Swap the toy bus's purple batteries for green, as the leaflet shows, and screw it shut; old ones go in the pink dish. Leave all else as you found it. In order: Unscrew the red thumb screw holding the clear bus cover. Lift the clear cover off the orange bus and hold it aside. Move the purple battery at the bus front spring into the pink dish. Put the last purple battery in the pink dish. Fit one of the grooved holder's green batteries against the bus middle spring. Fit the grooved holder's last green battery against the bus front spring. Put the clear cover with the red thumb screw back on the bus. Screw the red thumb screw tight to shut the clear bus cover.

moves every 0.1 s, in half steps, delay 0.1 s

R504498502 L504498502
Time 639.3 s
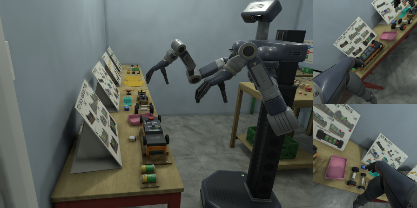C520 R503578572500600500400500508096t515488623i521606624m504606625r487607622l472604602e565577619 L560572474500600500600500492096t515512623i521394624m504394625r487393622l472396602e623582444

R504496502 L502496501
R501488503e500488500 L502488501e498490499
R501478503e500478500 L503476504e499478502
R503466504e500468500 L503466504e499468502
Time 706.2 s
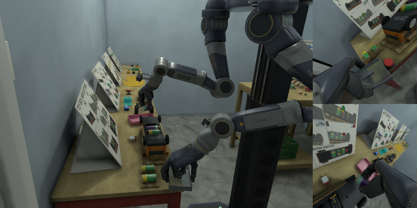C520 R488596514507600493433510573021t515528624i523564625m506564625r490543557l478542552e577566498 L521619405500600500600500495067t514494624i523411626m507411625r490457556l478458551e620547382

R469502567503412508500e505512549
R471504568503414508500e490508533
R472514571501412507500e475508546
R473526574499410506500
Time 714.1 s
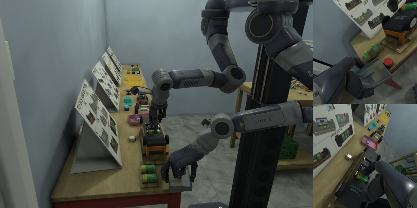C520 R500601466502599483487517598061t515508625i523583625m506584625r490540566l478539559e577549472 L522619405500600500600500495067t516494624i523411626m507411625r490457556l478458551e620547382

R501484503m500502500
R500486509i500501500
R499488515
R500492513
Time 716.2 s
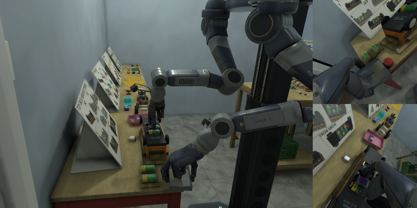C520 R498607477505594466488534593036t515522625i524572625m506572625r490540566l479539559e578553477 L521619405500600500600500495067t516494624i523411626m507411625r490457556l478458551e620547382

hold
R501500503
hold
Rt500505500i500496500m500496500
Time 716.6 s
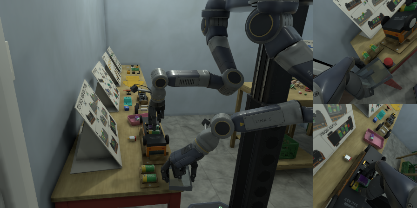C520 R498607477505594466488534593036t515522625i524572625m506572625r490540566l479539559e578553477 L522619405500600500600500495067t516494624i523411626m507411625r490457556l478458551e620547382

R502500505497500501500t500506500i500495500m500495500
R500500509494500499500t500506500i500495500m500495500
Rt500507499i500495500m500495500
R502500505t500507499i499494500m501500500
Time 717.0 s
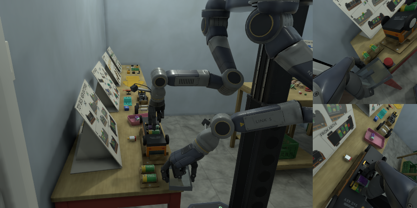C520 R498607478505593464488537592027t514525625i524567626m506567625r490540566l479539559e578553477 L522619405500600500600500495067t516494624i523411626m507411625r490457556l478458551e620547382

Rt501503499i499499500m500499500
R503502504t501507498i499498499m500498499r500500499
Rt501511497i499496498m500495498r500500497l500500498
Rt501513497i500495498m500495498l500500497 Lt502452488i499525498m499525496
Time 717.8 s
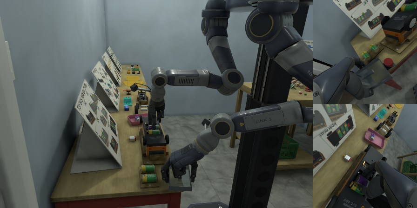C520 R498607478505593464488537592022t515528624i524564625m506565625r490540562l479539556e578553478 L522619405500600500600500495067t514493624i524411626m506411626r490457556l478458551e620547382

R500496504504500502500t502517495i499493498m500493498r500500497l500501498
R502486505508500502500
R503466504517500502500t502517495i499491497m499492497r500501497l500500498
R502452501521500503500
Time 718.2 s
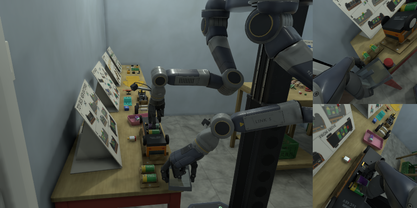C520 R498603479504595470488530594021t515529624i524565625m506565625r490540559l479540553e578553477 L521619405500600500600500495067t514493624i524411626m506411626r490457556l478458551e620547382

R502464501514500503500
Rm500492497r499501499l500501499 Lt505453487m499526495
hold
hold
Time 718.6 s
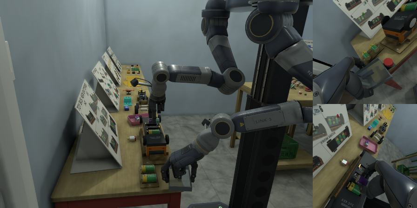C520 R498599479503597476487524596021t515529624i524564625m506565625r490542557l478541552e578552476 L522619405500600500600500495067t514494624i524411626m506411626r490457556l478458551e620547382

Rr500501499l500501499
hold
R503500504
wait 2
R501500503
Lt505452487
R501498507
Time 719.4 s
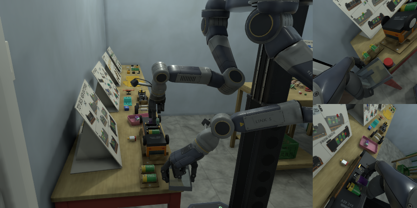C520 R498599479503597476487524596021t515529624i524564625m506565625r490542556l478542551e578552476 L521619405500600500600500495067t515494624i524411626m506411626r490457556l478458551e620547382

R500492522504498500500
R497486543508496502500
R492484567512484503500
R487486585514468503500e504538551
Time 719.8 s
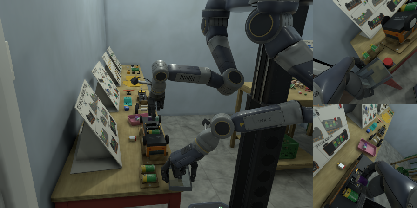C520 R497597488503598482482519597021t515529624i524564625m506565625r490542556l478542551e578554479 L521619405500600500600500495067t515494624i524411626m506411626r490457556l478458551e620547382

R486490596513448504500e512552580
R488496597510434503500e522556604
R488500588507428504500e524548614
R486500578505428504500e530524579
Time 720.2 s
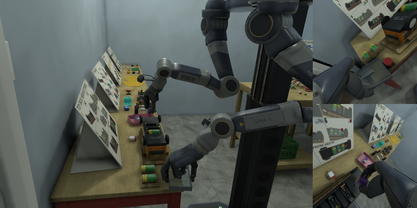C520 R494596508507599492440511579021t515529624i524564625m506565625r490542556l478542551e582565500 L521619405500600500600500495067t515494624i524411626m506411626r490457556l478458551e620547382

R486500573504428506500e532504534
R490504575505424504500e525498512
R490506580505422504500e508502511
R491506582504424506500
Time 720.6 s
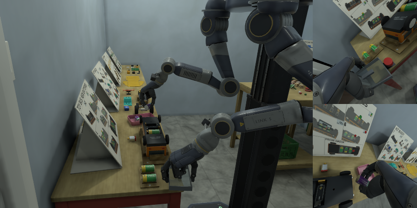C520 R491597522506600497409507541021t515529624i524564625m506565625r490542556l478542551e586566505 L522619405500600500600500495067t515494624i524411626m506411626r490457556l478458551e620547382

R490510584501424507500
R490524584499422506500
R490538580499426506500
R492554563499446506500
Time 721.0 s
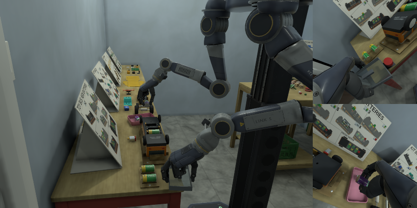C520 R488601540502600500401502485021t515529624i524564625m506565625r490542556l478542551e579569512 L522619405500600500600500495067t515494624i524411626m506411626r490457556l478458551e620547382

R495560542500466504500 Lt505452487i497526497
R501552521501484503500
R503536508
R504518502500500500500
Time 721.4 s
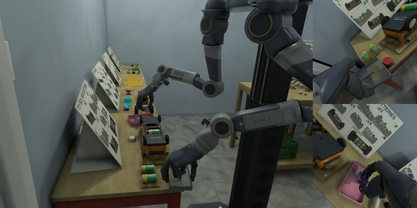C520 R487614548500600500407500464021t515529624i524564625m506565625r490542556l478542551e573571519 L521619405500600500600500495067t517494624i522411625m505412626r490457556l478458551e620547382

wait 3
Lt502452487
R500498500
R501498498
hold
hold
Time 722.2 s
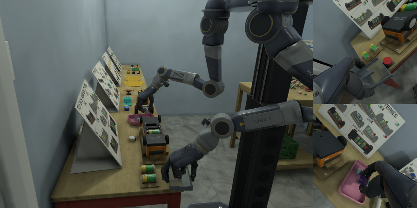C520 R487614548500600500407500464021t515529624i524564625m506565625r490542556l478542551e573571519 L521619405500600500600500495067t517494624i522411625m505412626r490457556l478458551e620547382

Lt501452487i500525497
R502498501
R502502501
R502514501
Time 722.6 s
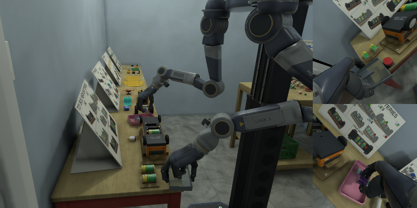C520 R487614548500600500407500464021t515529624i524564625m506565625r490542556l478542551e573571519 L521619405500600500600500495067t515494624i524411625m506411626r490457556l478458551e620547382

R502528501
R502540501
R502542501
R502534501
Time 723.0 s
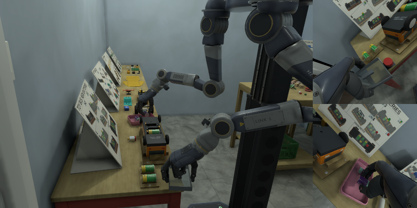C520 R487621548500600500407500464021t515529624i524564625m506565625r490542556l478542551e574571519 L521619405500600500600500495067t515494624i524411625m506411626r490457556l478458551e620547382

R502522501
R502510501
hold
hold
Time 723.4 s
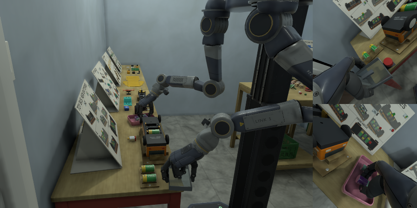C520 R487625548500600500407500464021t515529624i524564625m506565625r490542556l478542551e574571519 L521619405500600500600500495067t515494624i524411625m506411626r490457556l478458551e620547382

R500500500t502515496i498492498m500493498r500501500
R500502500t501507498i499497499m500497499
R502500501t500499500i500501500m500501500r500499500
R502492501t500498500i501502500m500502500r500499500
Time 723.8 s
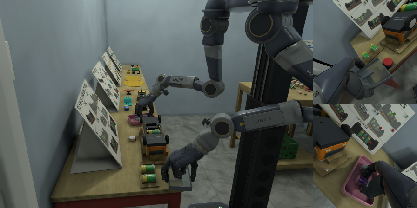C520 R487626548500600500407500464022t515528624i523565625m507565625r490543556l478542551e574571519 L521619405500600500600500495067t515494624i524411625m506411626r490457556l478458551e620547382

R502468501t500497500i501503500m500503500
R503440499t500497500i500504500m500504500
R504414493500496500500t500491500i500509500m500509500r500499502l500499501
R503402481500494500500t500489500i500511500m500511500r500499506l501498505
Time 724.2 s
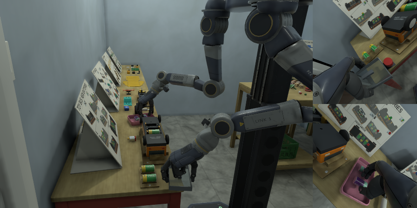C520 R487619548500600500407500464028t515525624i524568625m507568625r490542556l478542551e574571519 L521619405500600500600500495067t515494624i524411625m506411626r490457556l478458551e620547382

R503406457501488498500i500509500r500499506l500499504
R503422430500478496500t500495500m500505500l500500504
R504450406500472496500r500500502l500499504
R505476394502468496500r500500502l501499504
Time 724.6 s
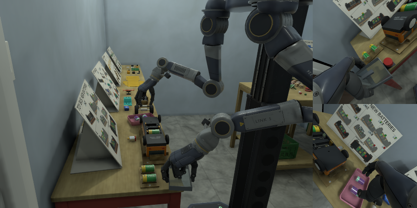C520 R487598536501600501412502452050t515515624i524579625m507579625r490541562l478540556e574571521 L522619405500600500600500495067t515494624i524411625m506411626r490457556l478458551e620547382

R508492388502466496500r500500502l501499503
R507496385502466496500r500500502
R507498385502468496500r500500502
R506498387501468498500 Lt504452488i498525498m500525495
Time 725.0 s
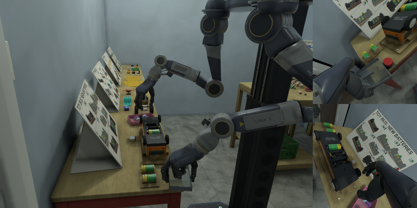C520 R488596514503600504425505434051t515514624i524579625m507580625r490541564l479539559e574571522 L521619405500600500600500495067t515494624i524411625m506411626r490457556l478458551e620547382

R506498387501466498500
R506498387501466498500
R506498387501466498500e431496544
R506498387504466497500
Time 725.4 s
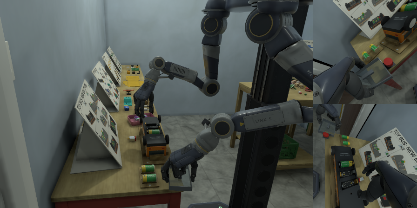C520 R490596486504600507447508416051t515514624i524579625m507580625r490541566l479539559e563571532 L521619405500600500600500495067t515494624i524411625m507411626r490457556l478458551e620547382

R507498390504468497500
R507498385501468498500
R507498385500468500500
R507496385502466501500
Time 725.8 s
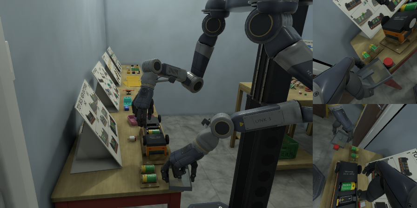C520 R491596462504599512469512406051t515514624i524579625m507580625r490541566l479539559e540566534 L521619405500600500600500495067t515494624i524411625m507411626r490457556l478458551e620547382

R507496385503466499500
R506496387501468498500
R506502387500468500500
R505510389502468501500
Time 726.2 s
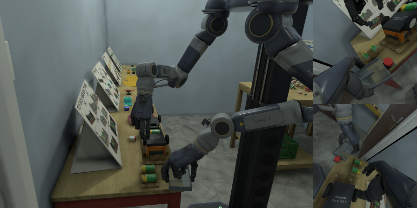C520 R492595440502599515491515402051t515514624i524579625m507580625r490541566l479539559e525558525 L521619405500600500600500495067t515494624i524411625m507411626r490457556l478458551e620547382

R505534398500472500500 Lt505452488
R505556413500476500500
R505572440499484502500
R501574465497492501500
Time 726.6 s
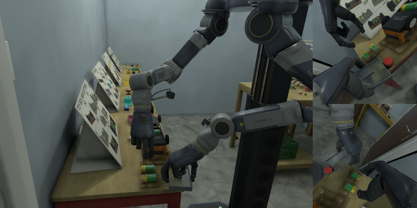C520 R494605416498598518514519403051t515514624i524579625m507580625r490541566l479539559e517547501 L521619405500600500600500495067t516494624i524411625m507411626r490457556l478458551e620547382

R501562485
R500542496
R502522501
hold
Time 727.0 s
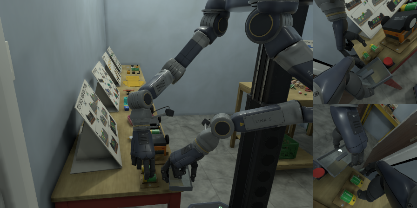C520 R494617412498598518516518403051t515514624i524579625m507580625r490541566l479539559e520547496 L521619405500600500600500495067t516494624i523411625m507411626r490457556l478458551e620547382

hold
hold
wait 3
R500498504
hold
